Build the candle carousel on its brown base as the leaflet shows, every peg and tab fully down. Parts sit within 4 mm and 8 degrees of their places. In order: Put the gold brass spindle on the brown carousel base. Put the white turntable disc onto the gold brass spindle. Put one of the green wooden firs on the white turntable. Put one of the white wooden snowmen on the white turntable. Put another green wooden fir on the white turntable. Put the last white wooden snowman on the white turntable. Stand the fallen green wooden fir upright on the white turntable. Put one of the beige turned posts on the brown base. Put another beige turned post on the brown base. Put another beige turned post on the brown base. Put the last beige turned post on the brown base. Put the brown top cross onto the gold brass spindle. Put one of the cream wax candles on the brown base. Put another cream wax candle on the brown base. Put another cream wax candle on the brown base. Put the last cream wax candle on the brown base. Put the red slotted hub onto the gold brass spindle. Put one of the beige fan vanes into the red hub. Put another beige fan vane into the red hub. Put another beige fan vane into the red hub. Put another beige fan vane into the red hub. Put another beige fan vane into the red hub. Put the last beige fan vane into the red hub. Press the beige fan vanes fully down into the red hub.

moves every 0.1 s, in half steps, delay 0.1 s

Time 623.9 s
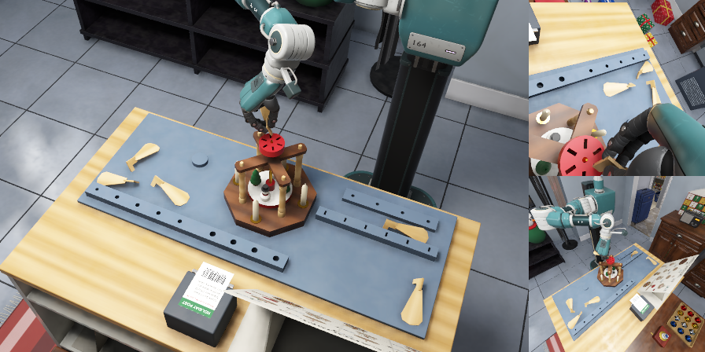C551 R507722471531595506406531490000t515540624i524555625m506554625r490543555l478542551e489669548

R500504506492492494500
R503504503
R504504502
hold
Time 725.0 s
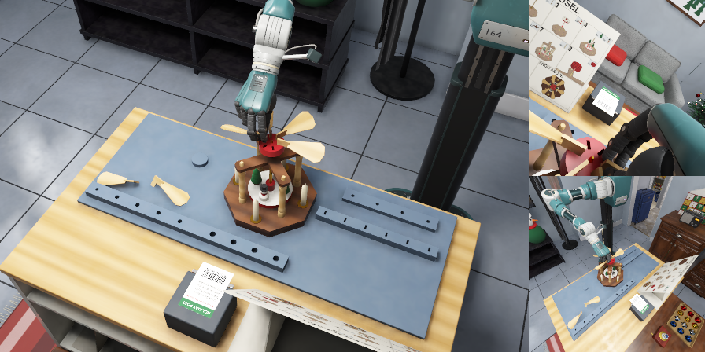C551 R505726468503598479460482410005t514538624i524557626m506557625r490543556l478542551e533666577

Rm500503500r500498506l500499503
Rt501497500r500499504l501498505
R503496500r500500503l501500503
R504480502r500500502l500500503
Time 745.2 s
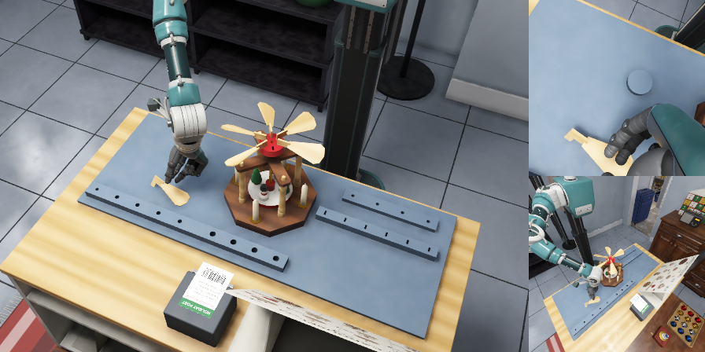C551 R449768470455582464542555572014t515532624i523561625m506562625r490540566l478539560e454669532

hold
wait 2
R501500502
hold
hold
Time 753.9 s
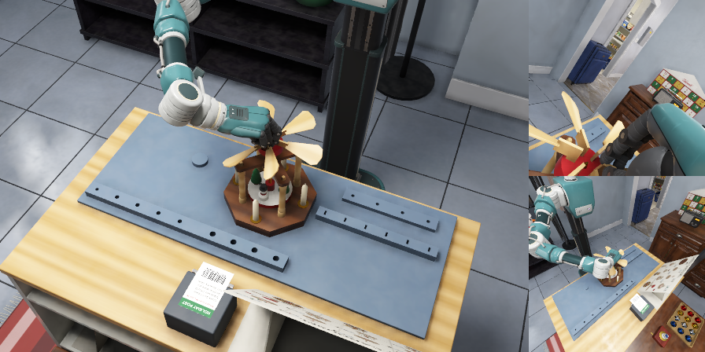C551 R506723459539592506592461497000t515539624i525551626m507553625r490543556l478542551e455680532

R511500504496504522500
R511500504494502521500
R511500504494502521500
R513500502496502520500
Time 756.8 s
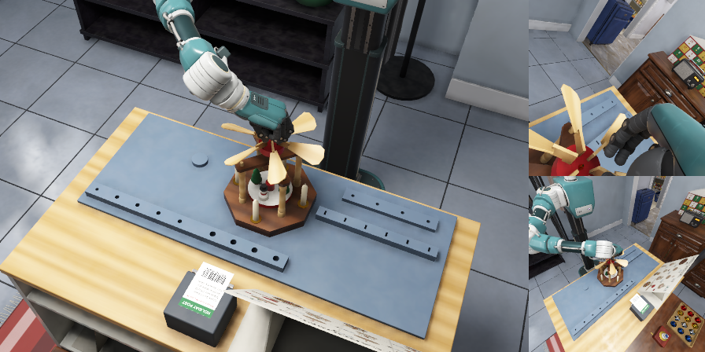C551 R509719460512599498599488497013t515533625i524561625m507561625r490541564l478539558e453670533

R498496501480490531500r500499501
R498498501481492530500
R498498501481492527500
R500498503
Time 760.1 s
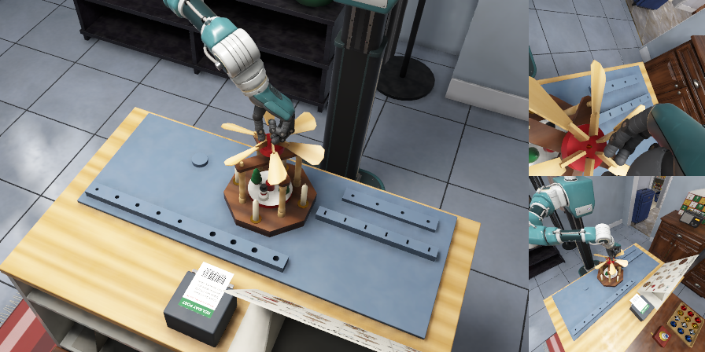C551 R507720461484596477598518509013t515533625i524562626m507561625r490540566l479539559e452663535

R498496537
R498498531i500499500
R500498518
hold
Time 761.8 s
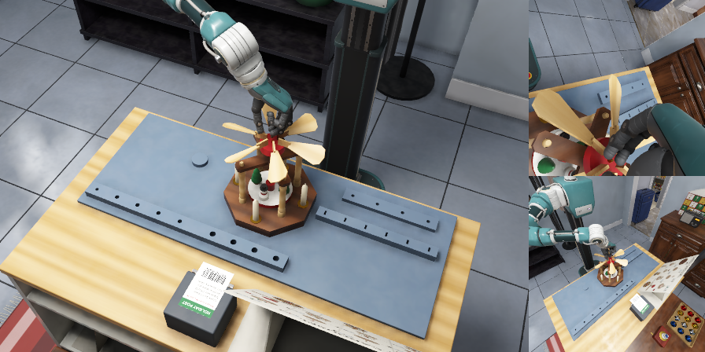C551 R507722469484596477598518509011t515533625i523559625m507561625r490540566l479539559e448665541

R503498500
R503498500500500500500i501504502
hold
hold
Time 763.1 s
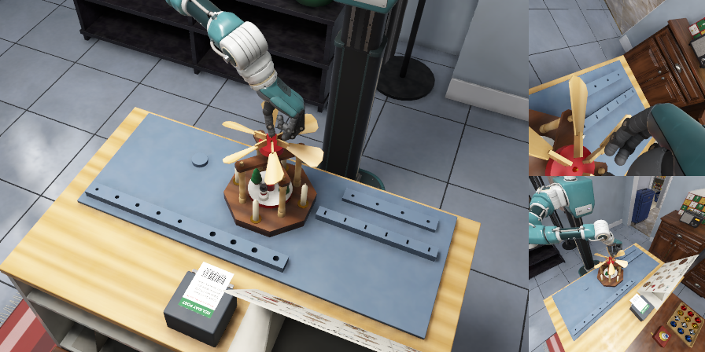C551 R515718460487597482599511488014t515532625i524563626m507561625r490540566l479539559e451664535

R555534441495546486500e524516463
R550544448495542486500e523520466
R536546466496530490500
R520540483
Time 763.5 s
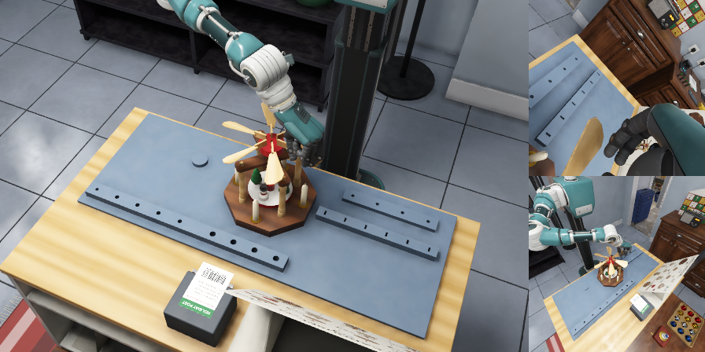C551 R525725448492599485591501458014t515532625i524562626m507561625r490540566l479539559e457666527

R508526501499504498500
R507510508
R508504512
R508502512498500501500
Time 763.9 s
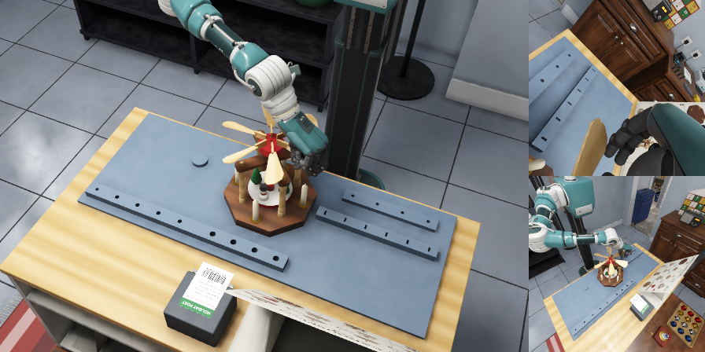C551 R527730447493599485589499455014t515532625i524562626m507561625r490540566l479539559e458669525

R508500509
R508500509
R504500505
R502496499
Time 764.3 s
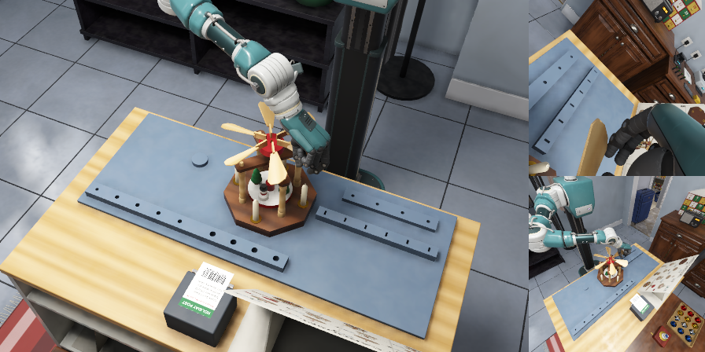C551 R528730449492598484589500455014t515532625i524562626m507561625r490540566l479539559e457669526

R500482497
R503466497
R503450500
R504442502
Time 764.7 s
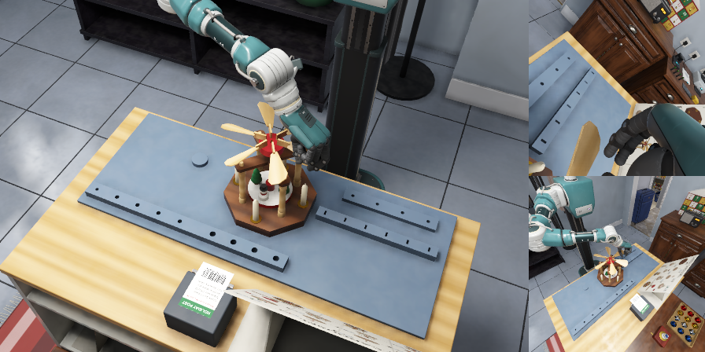C551 R528725448492598484589500455014t515532625i524562626m507561625r490540566l479539559e457668526

R503460503
R503484500
R503498500
hold
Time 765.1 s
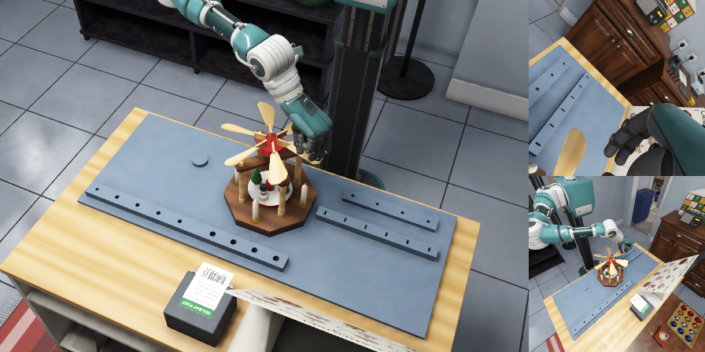C551 R528719448492598484589500455014t515532625i524562626m507561625r490540566l479539559e457664526

R503498503t500498500i500501500m499502501
R503484503t500492500i500507500m499508501e498486501
R501466502t500487500i500513500m500513500
R492458507502500499500t500488500m500512500
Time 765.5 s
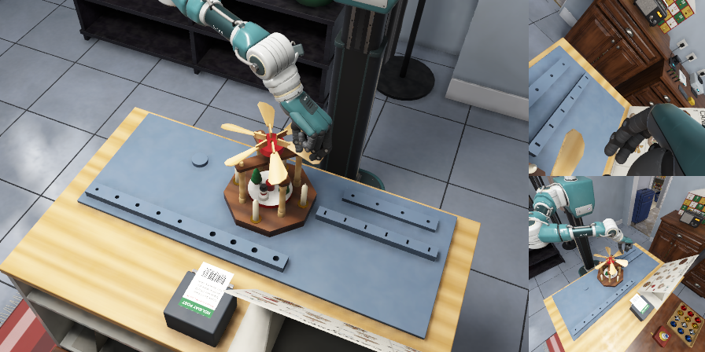C551 R528717449492598484589500455022t515528625i524565626m506566626r490540566l479539559e457663526

R481458514506500498500
R460456524510502496500
R448452532513500494500
R439450537515500492500
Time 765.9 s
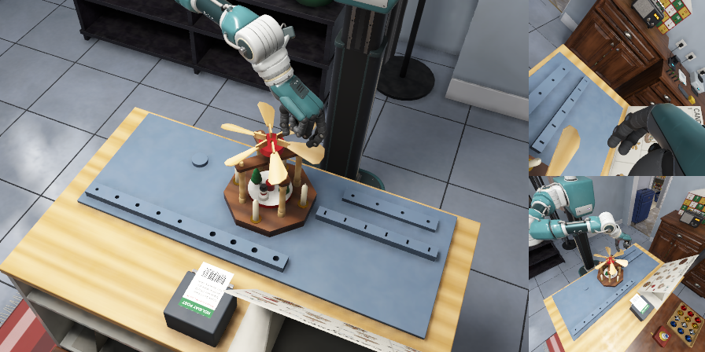C551 R521707452494599489589500454041t515519625i524575626m506575626r490540566l479539559e454660530

R439450537515500492500
R448454532513500494500e484486533
R459464526510500496500e488484526
R478478514507500499500
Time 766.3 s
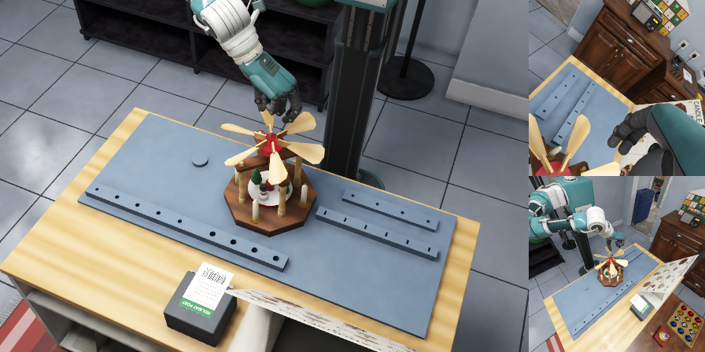C551 R509698459500600498589499455042t515518625i524575626m506575626r490540566l479539559e450658539

hold
R503498500
hold
hold
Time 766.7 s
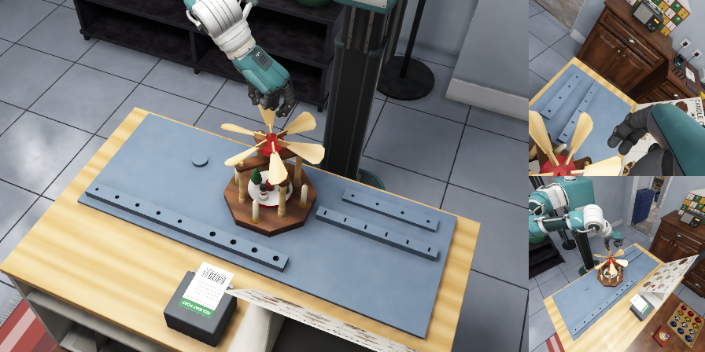C551 R507696460500600500589500455042t515518625i524575626m506575626r490540566l479539559e449656540

hold
hold
hold
hold
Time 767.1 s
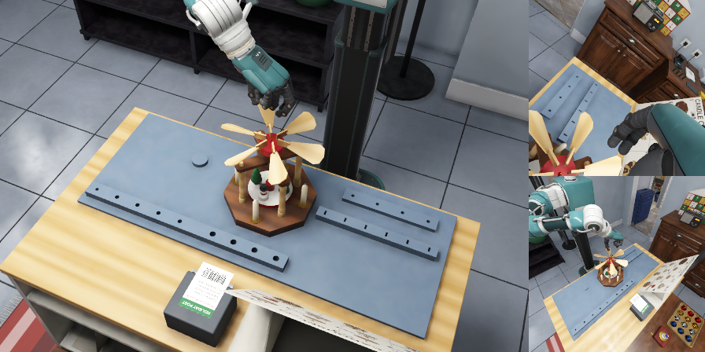C551 R507696461500600500589500455042t515518625i524575626m506575626r490540566l479539559e449656540

hold
hold
hold
hold
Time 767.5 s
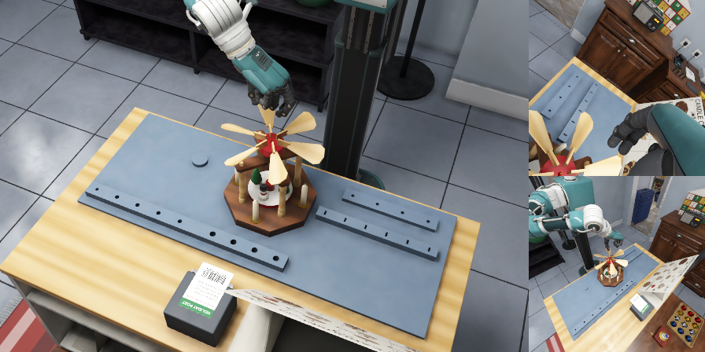C551 R507696461500600500589500455042t515518625i524575626m506575626r490540566l479539559e449656540

done
